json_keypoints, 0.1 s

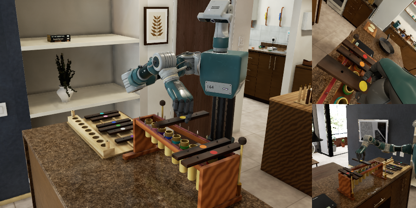R 568 30 266, 0 1 -100, 47 88 1, 15, tips 16 26 124, 15 67 125, 7 45 63, -10 43 56, -22 42 51. Base. Camera 1519 431 663, -83 -45 -32, -48 88 1
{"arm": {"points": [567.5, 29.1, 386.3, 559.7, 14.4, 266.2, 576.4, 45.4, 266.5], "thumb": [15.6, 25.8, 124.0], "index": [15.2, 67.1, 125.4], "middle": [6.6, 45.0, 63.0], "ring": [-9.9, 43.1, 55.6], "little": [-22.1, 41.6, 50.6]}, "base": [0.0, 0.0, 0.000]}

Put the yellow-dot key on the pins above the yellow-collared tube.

{"arm": {"points": [589.0, 73.5, 372.7, 585.9, 66.0, 252.6, 595.6, 83.9, 252.9], "thumb": [17.2, 43.3, 119.2], "index": [17.7, 49.4, 120.3], "middle": [6.6, 44.3, 62.8], "ring": [-10.0, 43.2, 55.6], "little": [-21.4, 41.6, 51.4]}}
